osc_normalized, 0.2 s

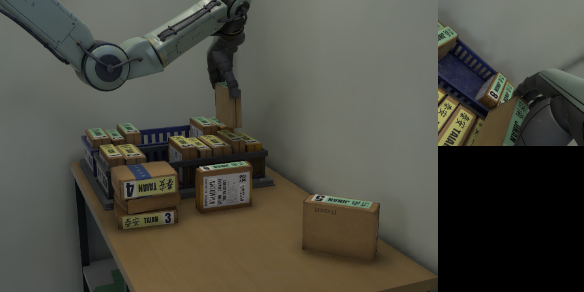R 729 109 240, 17 -4 -99, 22 98 0, 115, tips 19 -20 143, 27 132 145, 5 131 147, -16 127 145. Base. Camera -22 -1221 521, 46 84 -27, 88 -48 -1

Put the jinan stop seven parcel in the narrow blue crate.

[-0.046, 0.354, 0.003, 0.002, 0.001, 0.036, -1.00, 0.000, 0.000, 0.000, 0.000, 0.000, 0.000, 0.000, 0.000, 0.000, 0.000, 0.000, 0.000, 0.000, 0.000, 0.000]
